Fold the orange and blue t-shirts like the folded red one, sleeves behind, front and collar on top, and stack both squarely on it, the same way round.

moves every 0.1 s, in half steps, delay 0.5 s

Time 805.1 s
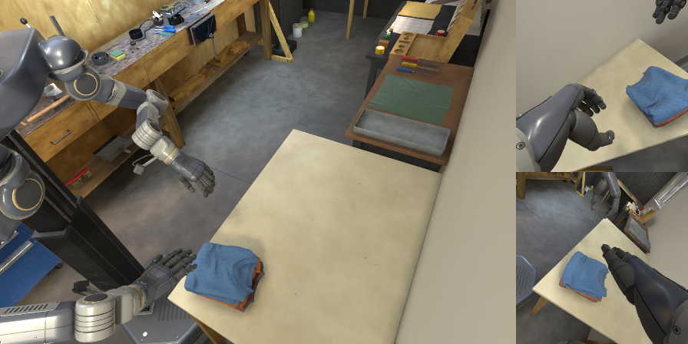C549 R422693325503600507545493589030t556604574i527644597m504653602r482645597l461623585e343618274 L434695405512599494411514543043t515482624i521425625m504424625r487424622l472422609e384669493

L503498522502498500500t500513498m500486500
L503498524r500492499
L504496526500498500500r500497499
L504496526t500501500
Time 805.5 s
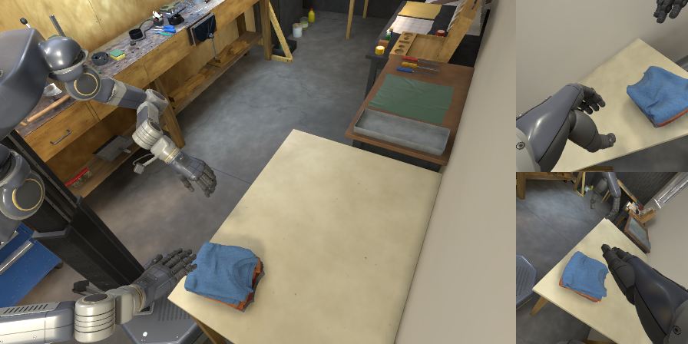C549 R422693325503600507545493589030t556604574i527644597m504653602r482645597l461623585e343618274 L434694406512599494411514543060t515491624i521415625m504415625r487415622l472413609e384669494

L506496525500498498500
L506498525
L503498524500498500500
L503496524
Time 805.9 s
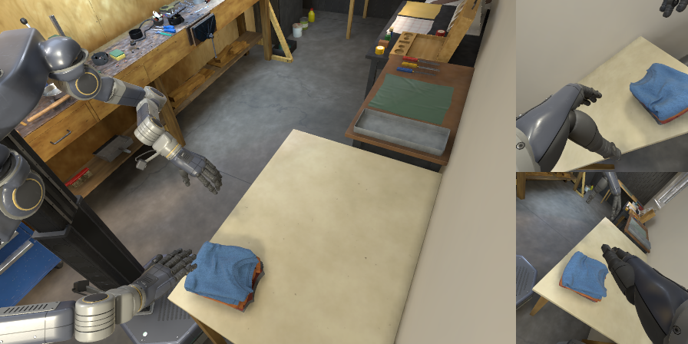C549 R422693325503600507545493589030t556604574i527644597m504653602r482645597l461623585e343618274 L435694410512599494410513542096t515511623i521394624m504394625r487395622l472396602e382667497

L505496523500498500500
L505496521
L502498518
L501498516500498500500
